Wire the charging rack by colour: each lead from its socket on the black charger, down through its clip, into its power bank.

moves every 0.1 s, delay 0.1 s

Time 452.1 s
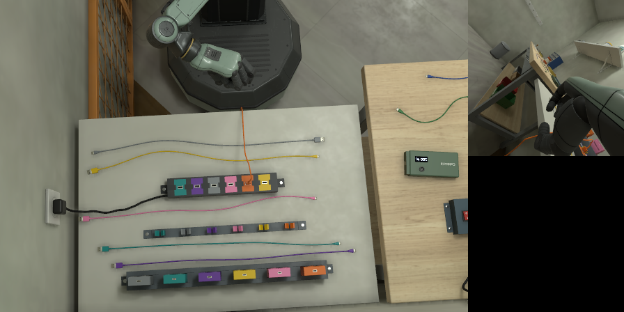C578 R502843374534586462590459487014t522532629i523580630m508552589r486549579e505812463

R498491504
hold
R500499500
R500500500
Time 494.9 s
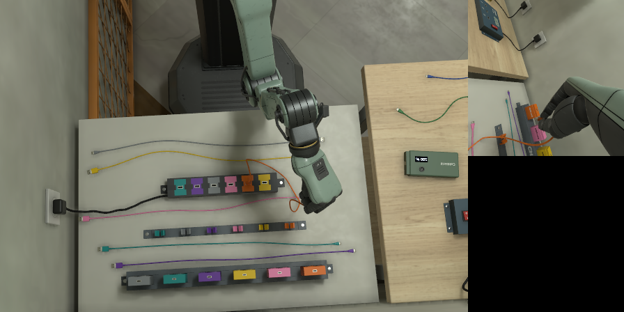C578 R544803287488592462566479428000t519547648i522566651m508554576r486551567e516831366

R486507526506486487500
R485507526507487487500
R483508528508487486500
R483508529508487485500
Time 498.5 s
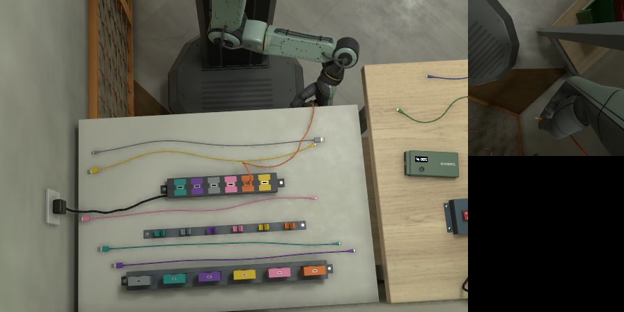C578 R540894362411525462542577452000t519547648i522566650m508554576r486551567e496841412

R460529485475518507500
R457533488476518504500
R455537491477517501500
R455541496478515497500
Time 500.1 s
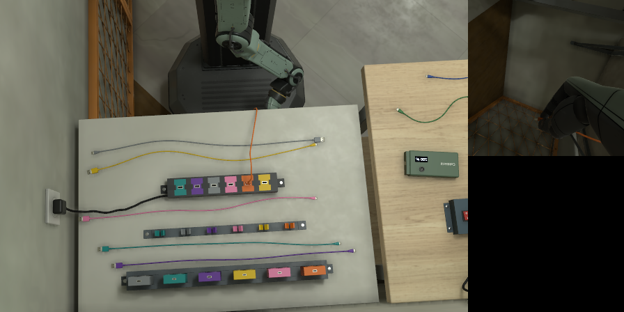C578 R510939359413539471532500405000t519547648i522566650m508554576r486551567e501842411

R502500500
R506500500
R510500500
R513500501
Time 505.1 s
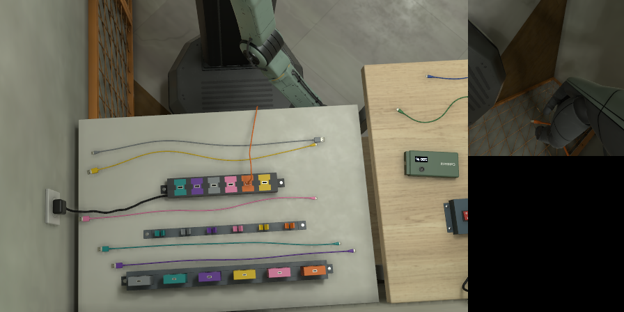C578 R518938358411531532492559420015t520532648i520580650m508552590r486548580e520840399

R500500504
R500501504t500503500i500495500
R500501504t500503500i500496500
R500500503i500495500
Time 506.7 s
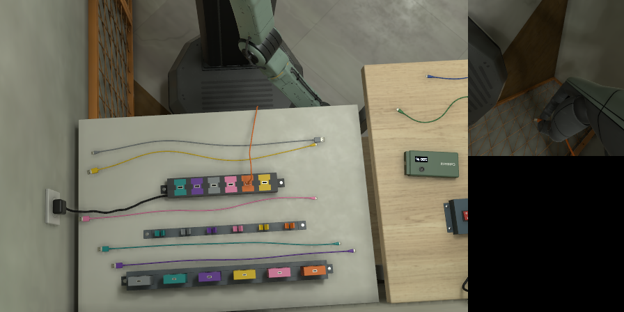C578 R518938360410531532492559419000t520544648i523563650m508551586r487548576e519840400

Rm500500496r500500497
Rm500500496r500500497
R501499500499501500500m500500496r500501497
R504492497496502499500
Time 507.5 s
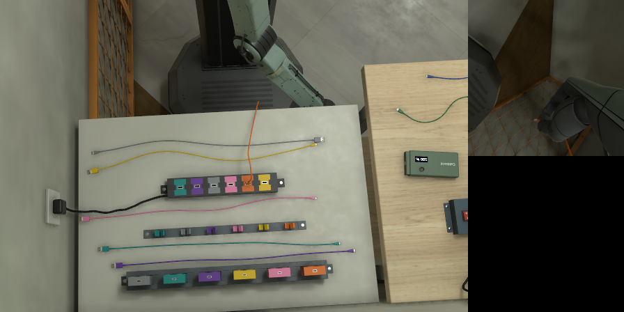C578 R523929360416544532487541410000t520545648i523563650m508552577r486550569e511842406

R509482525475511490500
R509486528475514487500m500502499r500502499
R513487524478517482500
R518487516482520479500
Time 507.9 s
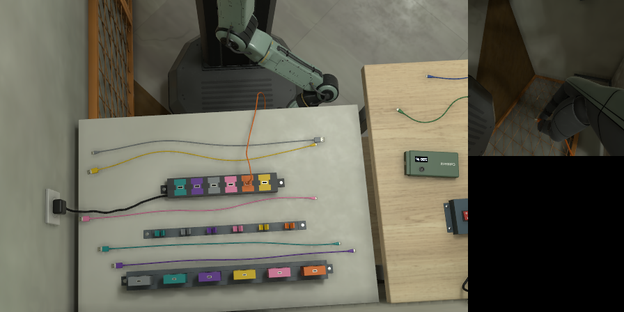C578 R528924370431568527476513404000t520545648i523563650m508554576r486551567e498842413

R522485509485522478500
R527481504487524476500
R530477500490524476500
R530474497492525476500
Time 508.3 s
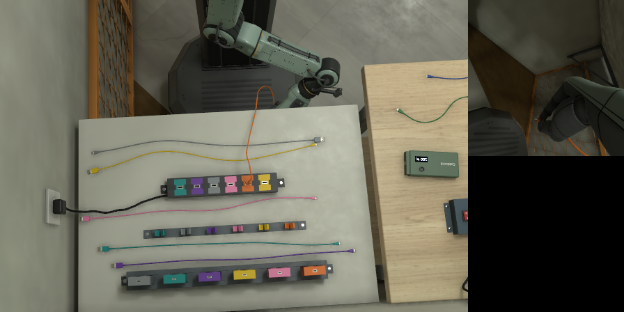C578 R541917373469592525447505415000t520545648i523563650m508554576r486552567e492841415

R531472495492525476500
R532469495493525476500
R533466496494525477500
R533463499493524478500
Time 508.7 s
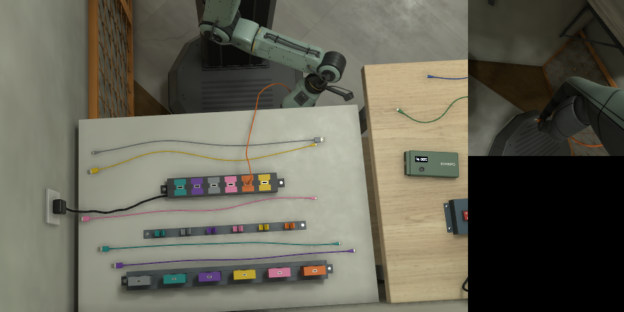C578 R557904370514598516423521439000t520545648i523563650m508554576r486552567e490841416

R535462506490520479500
R532463510487513483500
R525466510484503490500
R521469509481497495500
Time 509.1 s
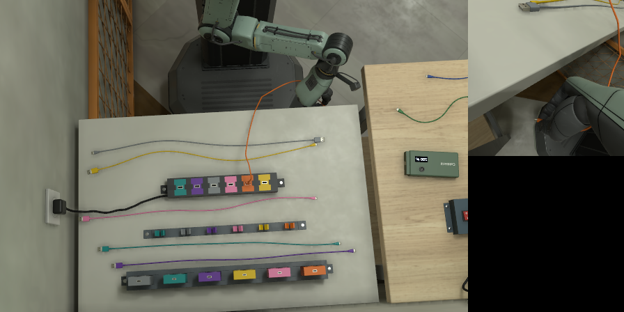C578 R573885372543590490419533453000t520545648i523563650m508554576r486552567e489841414

R518463502478492498500
R513453492475488500500
R507447483476490502500
R501445477479494502500
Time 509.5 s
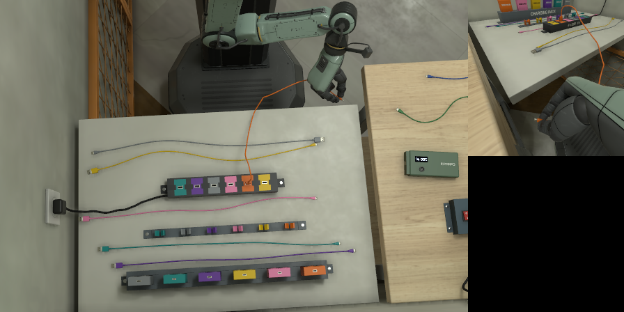C578 R579865368547582466426514434000t520545648i523563650m508554576r486552567e491841410

R495445471481498502500
R489446468483502502500
R483449464485505502500
R476453463487508502500
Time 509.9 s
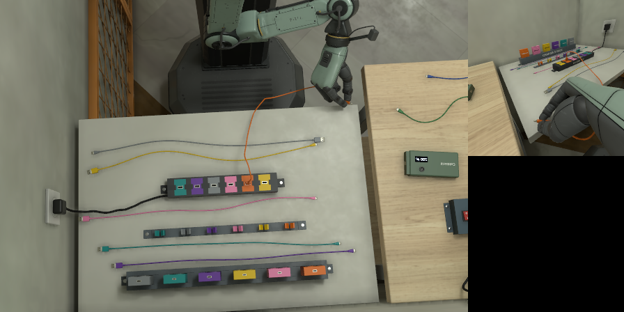C578 R576843356545573449426498433000t519543648i523561650m508554576r486552567e493841411

R470457463489511502500
R466462462491514502500
R462467461492516502500
R459473460493518502500
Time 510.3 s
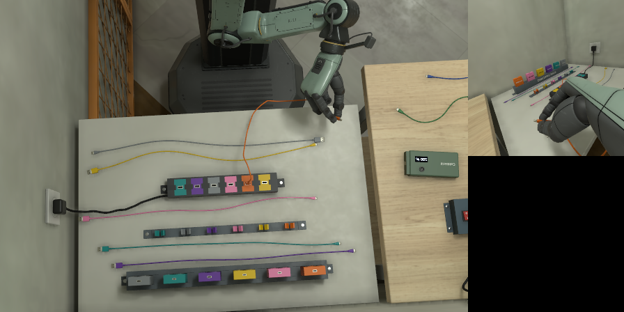C578 R561825339533566433416488447000t519543648i523561650m508554576r486552567e498842412

R460482459495519502500
R462491459498520501500
R465501459499520500500
R471513456501519499500
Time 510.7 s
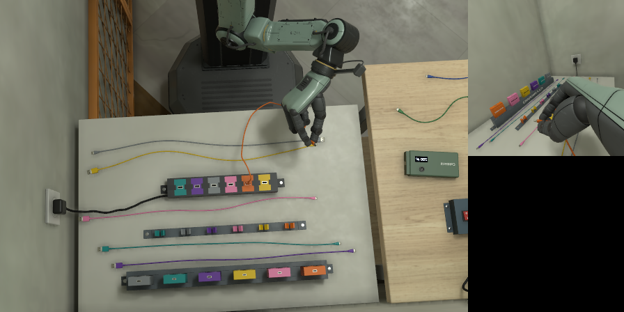C578 R543818321513563423405486473000t519543648i523561650m508554576r486552567e506842409

R477523453503519498500
R484533452504518497500
R493537450506516496500
R503532449506513496500
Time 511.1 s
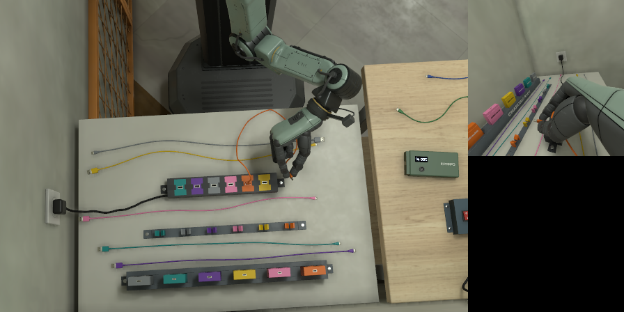C578 R534829301495566425400492499000t519543648i523561650m508554576r486552567e517840397

R510525450505511497500
R512518453504507499500
R511513457503503500500
R507512465502501500500
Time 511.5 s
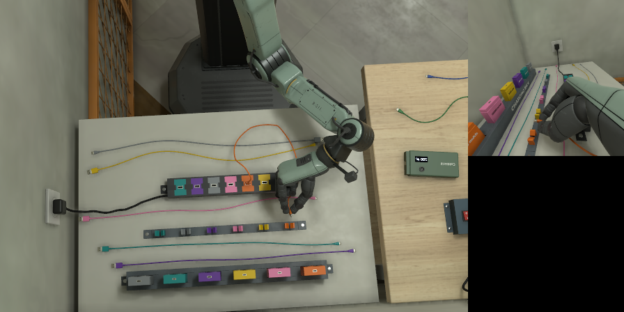C578 R538840277487571431401495513000t519543648i523561650m508554576r486552567e528834380

R503512474
R501509484
R500505492
hold
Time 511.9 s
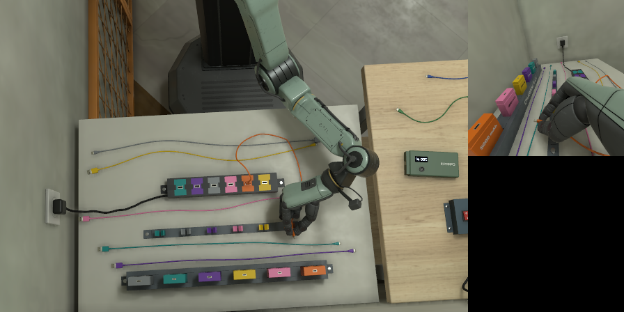C578 R539843270487572432401495514000t519543648i523561650m508554576r486552567e530832375

hold
Rt502517495r499499502
Rr499499503
hold
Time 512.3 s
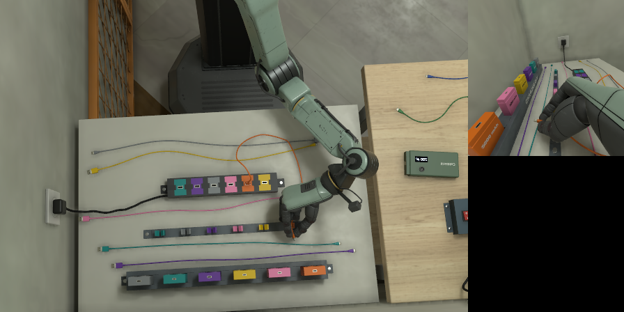C578 R539844269487572432401495513000t519543648i523561650m508554576r486551569e530832375

Rr499499503
Rr499499503
Rr499499503
Rr499500503
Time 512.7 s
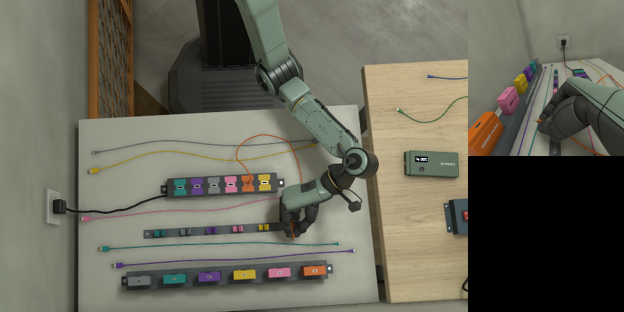C578 R539844269487572432401495513000t519544648i523561650m508554576r484550573e530832375

Rr499500504
hold
Rr500500504
Rr501500504
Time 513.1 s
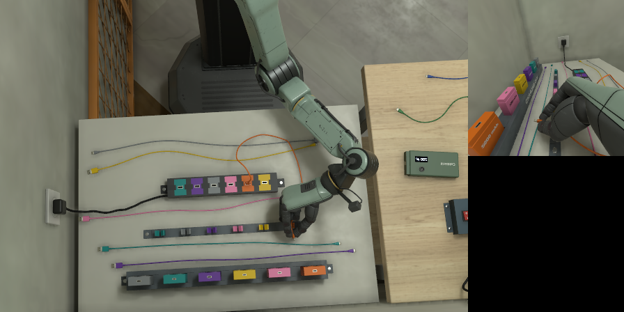C578 R539844269487572432401495513000t519544648i523561650m508554576r484550577e530832375

hold
Rr500500504
Rr502497499
Rr501501504
Rr501501504
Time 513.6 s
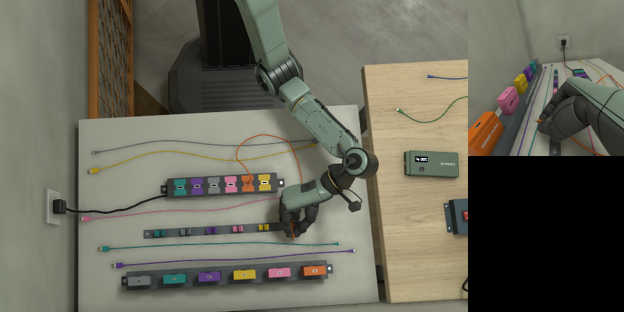C578 R539844269487572432401495513000t519544648i523561650m508554576r486548580e530832375

Rr499500504
Rr499501504
Rt503516495r499501504
Rr499501504
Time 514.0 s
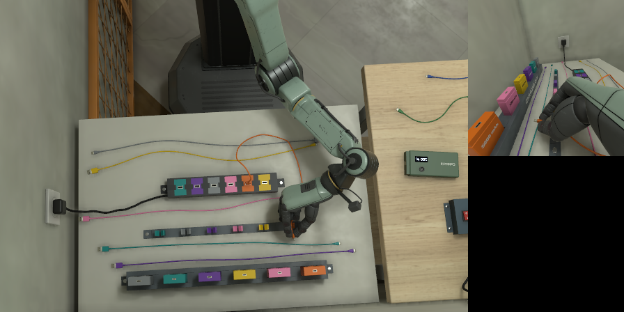C578 R539844269487572432401495513000t519544648i523561650m508554576r485550586e530832375

Rr500501504
Rr500501504
Rr500501504
Rr500502504
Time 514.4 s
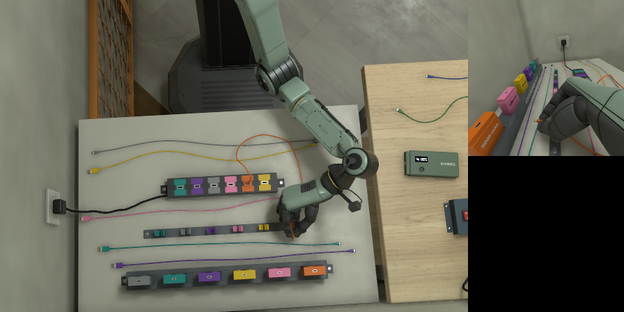C578 R539844269487572432401495513000t519543648i523561650m508554576r484551591e530832375

Rr500502504
Rr500502504
Rr501497500
Rr501499502
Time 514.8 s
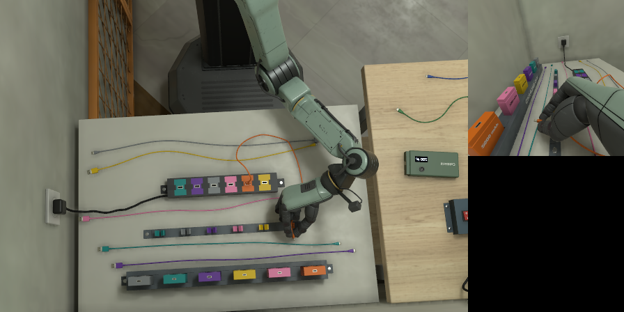C578 R539844269487572432401495513000t519543648i523561650m508554576r484553596e530832375

Rr500502504
Rr500502504
Rr500502504
Rr500502504
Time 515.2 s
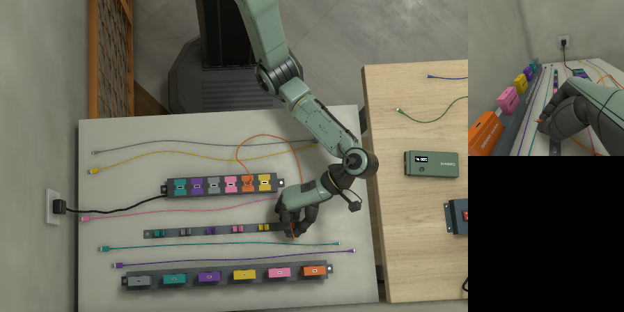C578 R539844269487572432401495513000t519543648i523561650m508554576r485553600e530832375

Rr500503504
Rr500503504
hold
hold
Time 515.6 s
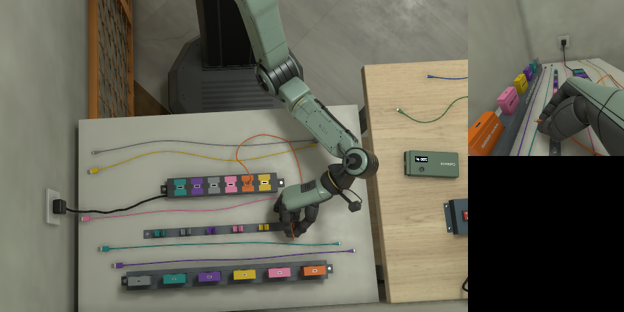C578 R539844269487572432401495513000t519543648i523561650m508554576r485557605e530832375

R500504500499498500500
R499508500498495500500
R498511501497493500500
R498511501497493500500
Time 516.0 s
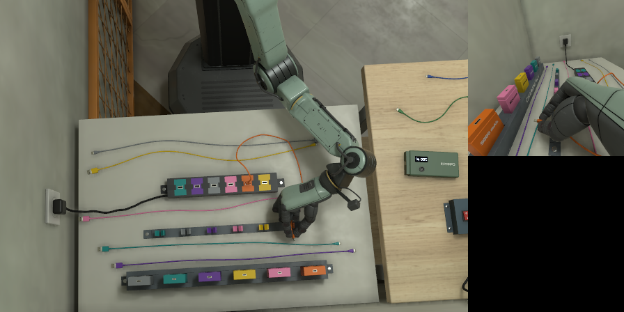C578 R539846269490571430400495508000t519543648i523561650m508554576r485557605e527834379

R499510500
R499507498
R500505498
R500505498
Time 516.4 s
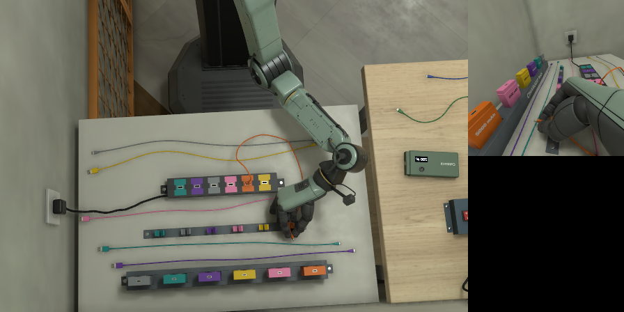C578 R538850269494569428400495504000t519543648i523561650m508554576r485557605e525835381

R500504498
R501503498
hold
R501502499
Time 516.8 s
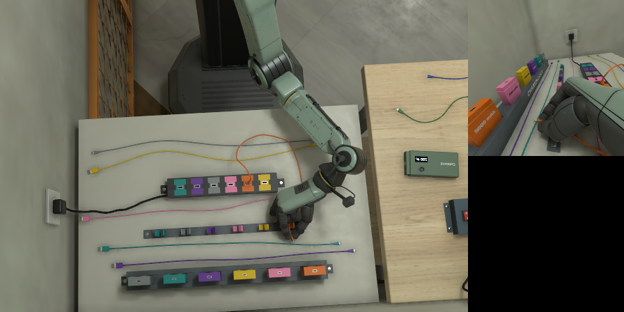C578 R538852268494569428400495504000t519543648i523561650m508554576r485557605e525835380

hold
hold
R500501499500497500500
R501501498500494500500
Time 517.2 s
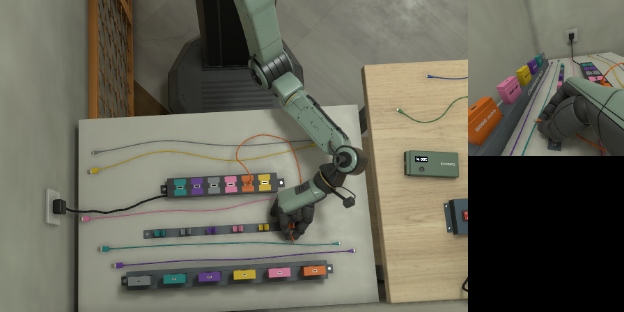C578 R539852268495569428400495502000t519544648i523562650m508554576r485557605e525835381

R501500497500492500500
R500501496500491500500
R500501496500491500500
R501501497499492500500r499503504
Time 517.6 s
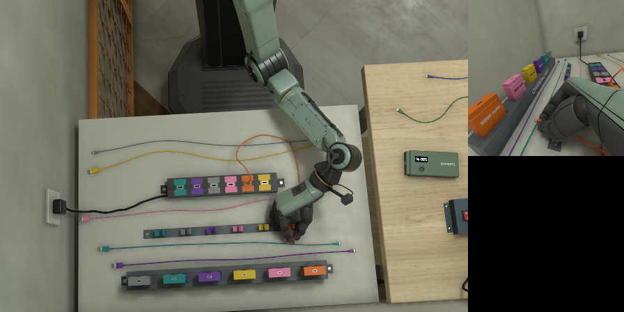C578 R539852267503569428401495491000t519544648i523562650m508554576r485557604e522837384

R501502498497495500500
R501503498495497499500r499503504
R500505499495499499500r498503504
R500505498495500499500
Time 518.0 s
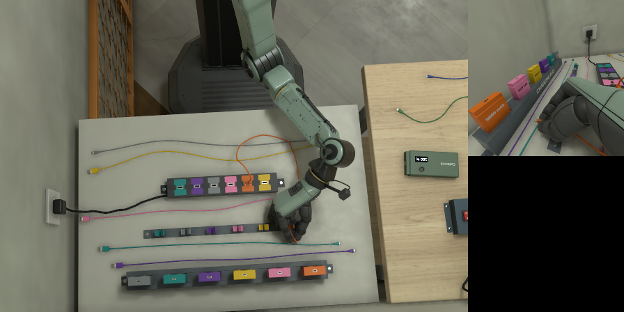C578 R540851267508566426401495485000t519544648i523562650m508554576r486558605e520838387

hold
hold
R500506497
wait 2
R500505498
R500503499
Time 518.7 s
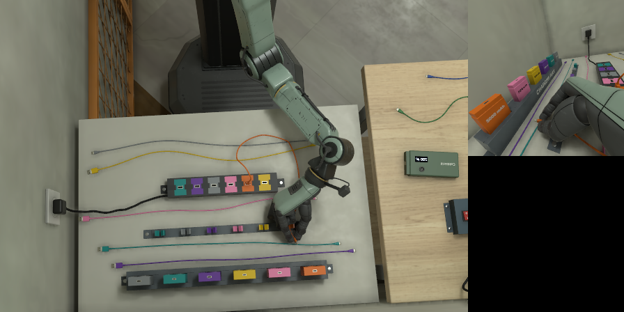C578 R540851267507565424401494485000t519544648i523562650m508554576r485558605e520838387

R500501499
R500498500r498503504
R499495501
R498493501500498500500r499503504
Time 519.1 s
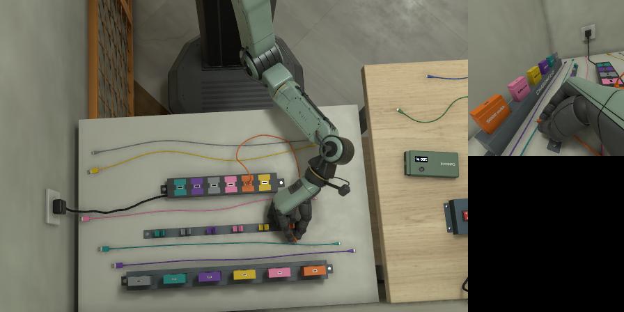C578 R540850267508564424401495485000t519544648i523562650m508554576r484561609e519838388

R497489502502496500500
R495486501504493501500r500500502
R490487500504490501500r500499502
R486491499503488501500
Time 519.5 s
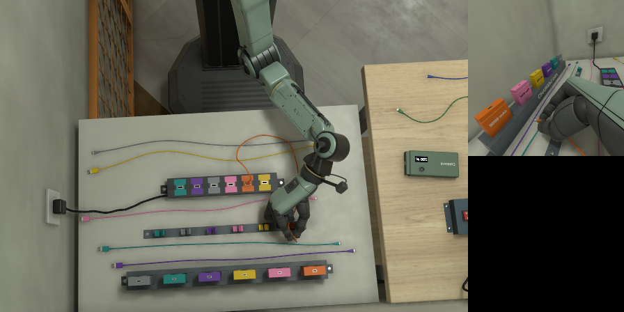C578 R538845268515568428403495475000t519544648i523562650m508554576r483562612e517839389

R484495499502486500500
R484497499501486500500
R490499501499495500500
R500501503499506500500
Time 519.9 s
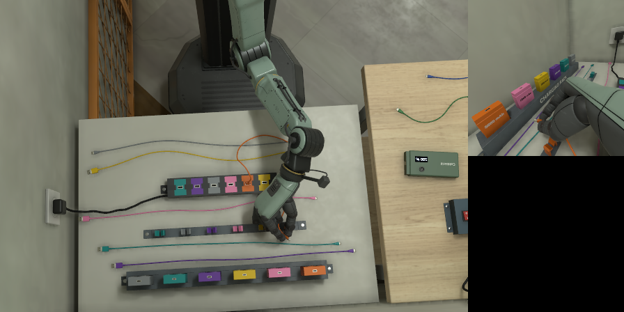C578 R532843268526569433409495459000t519544648i523562650m508554576r483561613e512840394

R508502503500515500500
R513502502500521500500
R514502503500523500500
R513502503500522500500
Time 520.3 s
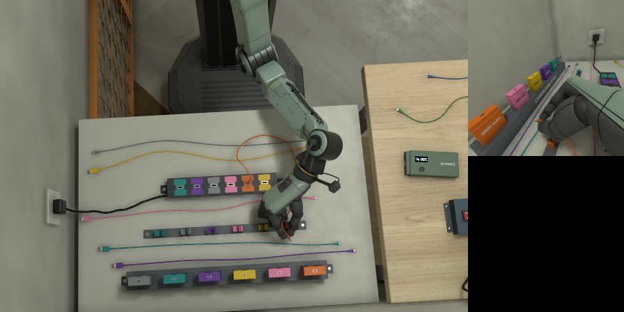C578 R536844269507569428401495486000t519544648i523562650m508554576r483561613e519838387

R511501502500518500500
R508500502501513500500
R504500501501507500500
hold
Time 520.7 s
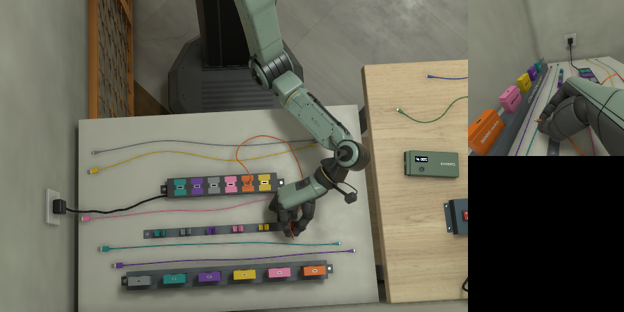C578 R538844270492569428400495506000t519544648i523562650m508554576r483561613e526834379

hold
hold
R500500498502495500500
R500500496504489499500
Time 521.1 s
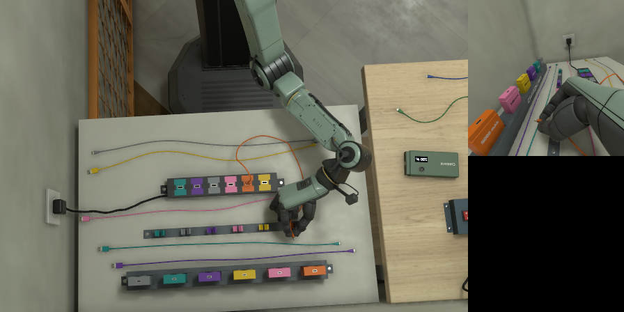C578 R539845269496571429400495501000t519544648i523562650m508554576r483561613e526835380

R500500494506484498500
R500499493507480497500
R500499492507479497500
R500500491506479498500
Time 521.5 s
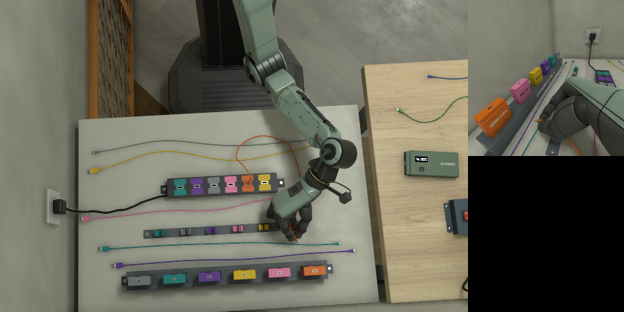C578 R540845267516577438403500475000t519544648i523562650m508554576r483561613e520836382

R501501489505479500500
R502503488504479502500
R502504488503481503500
R500505489502483502500
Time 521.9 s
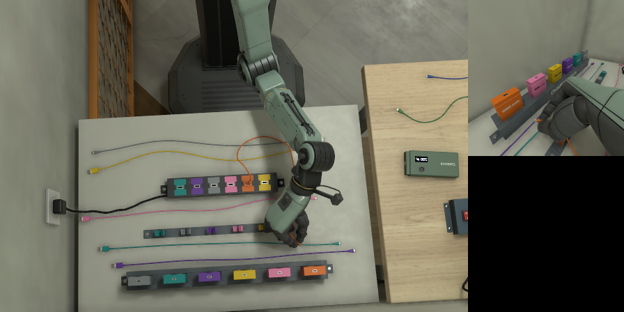C578 R541846261533582453417501444000t519544648i523562650m508554576r483561613e517837382

R499508493501489501500
R497510497500495501500
R497510498500498500500
R498509498500498500500
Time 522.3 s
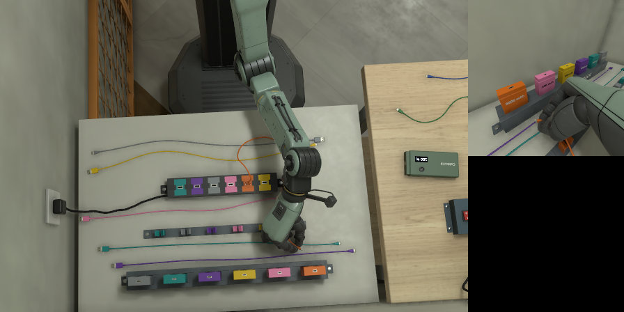C578 R540850260536582456422500437000t519544648i523562650m508554576r483561613e515837382

R500506499
R501503499
R503501500
R504500500
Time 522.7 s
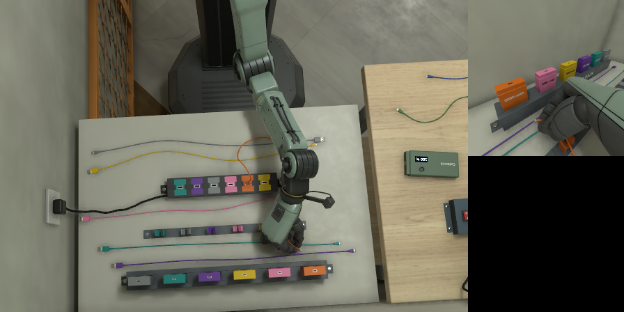C578 R541852260536582457423500436000t519544648i523562650m508554576r483561613e514837383

R504501499
R503501499
R503500500
R504500500
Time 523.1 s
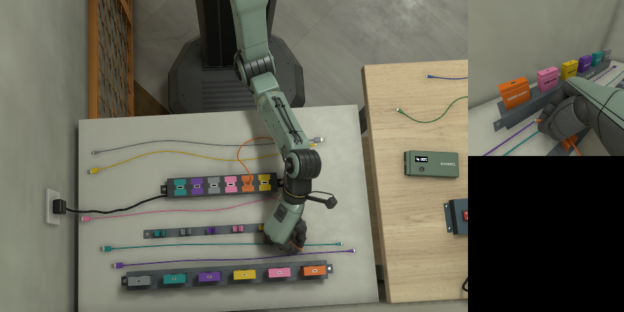C578 R542852259536582457423500436000t519544648i523562650m508554576r483561613e515837382

R504501500
R504501500
R503500499
R502500499
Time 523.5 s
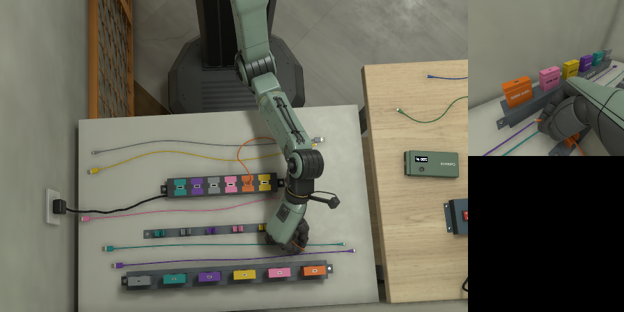C578 R544852259536582457423500436000t519544648i523562650m508554576r483561613e515837382

hold
R498501500
R497501499
R496500499
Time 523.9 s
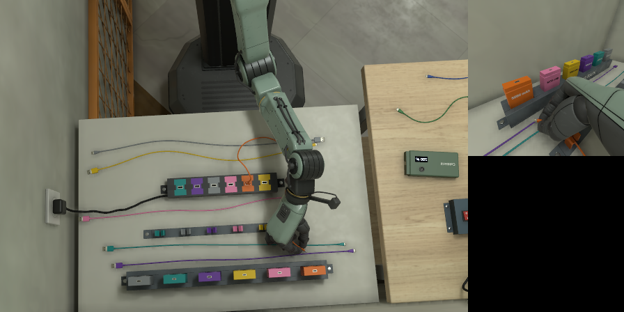C578 R543852259536582457423500436000t519544648i523562650m508554576r483561613e515837382

R496500499
R496501499
R497501500
R497500500
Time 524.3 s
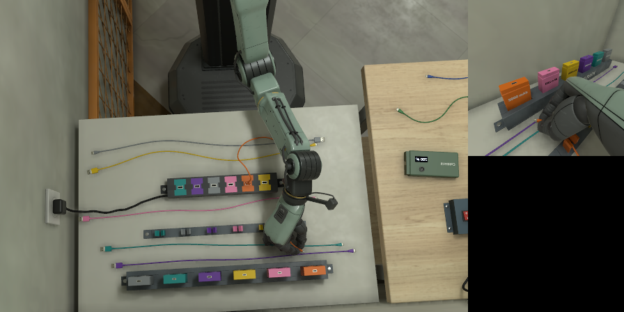C578 R542852259537582457423500436000t520544648i523562650m508554576r483561613e515837382

R496500499
R496500499
R496500499
R496501499
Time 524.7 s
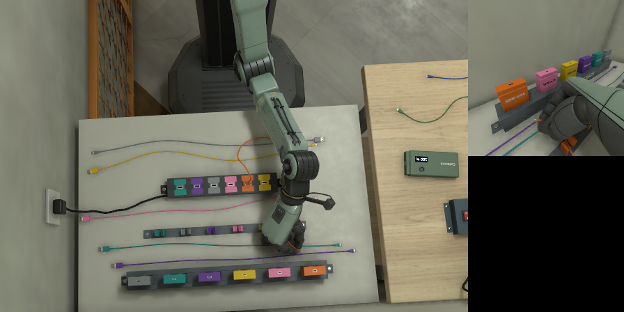C578 R540852259536582457423500436000t519544648i523562650m508554576r483561613e514837382

R497501499
R498500500
R500500500
R503500499500501500500
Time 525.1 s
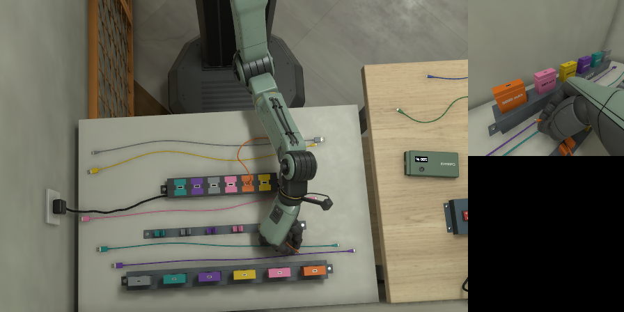C578 R539852258536582457423500436000t519544648i523562650m508554576r483561613e514837382

R504500499
R505501500500501500500
R505501500500502500500
R505500500
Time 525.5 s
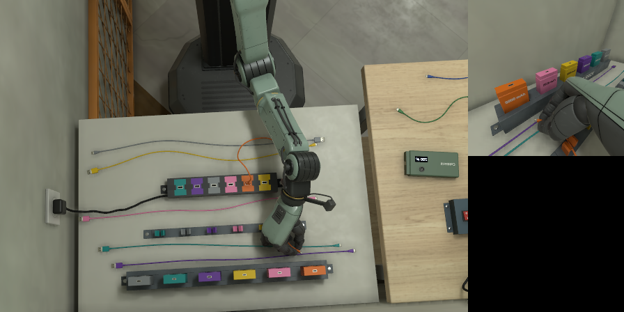C578 R541852258536582456422500438000t519544648i523562650m508554576r483561613e515837381

R504500500
R503501499500501500500
hold
R501500500
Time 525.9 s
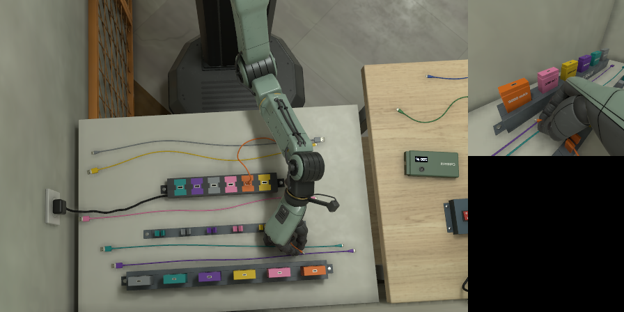C578 R542852258535582455421501439000t519544648i523562650m508554576r483561613e516837381

hold
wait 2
R504500500
R508500501
R511500501499501500500
